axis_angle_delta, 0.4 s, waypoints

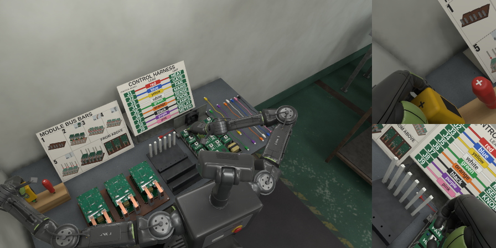R 449 -134 173, 9 4 -100, 90 43 10, 9, tips 17 30 106, 18 64 108, 6 43 74, -10 40 66, -22 39 59. L 481 686 190, 3 -5 -100, -99 -14 -2, 36, tips 15 -21 125, 21 -72 126, 5 -71 125, -13 -64 122, -27 -66 109. Base. Camera -271 323 1339, 55 -31 -78, -43 -90 5

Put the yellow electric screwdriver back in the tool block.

right position: 0.0 0.0 0.0; rotation: 0.99 0.15 0.06 0.1; gripper: 0.9; thumb: 0.0 0.0 0.0; index: -0.1 -0.1 0.0; middle: 0.0 0.0 0.0; ring: 0.0 0.0 0.0; little: 0.0 0.0 -0.1
left position: 0.0 0.0 0.0; rotation: 0.04 0.99 0.17 0.1; gripper: 4.0; thumb: 0.0 0.4 0.0; index: 0.0 -0.3 0.0; middle: 0.0 -0.3 0.0; ring: 0.0 -0.4 0.0; little: 0.0 -0.4 0.0
base: 0.0 0.0 0.0
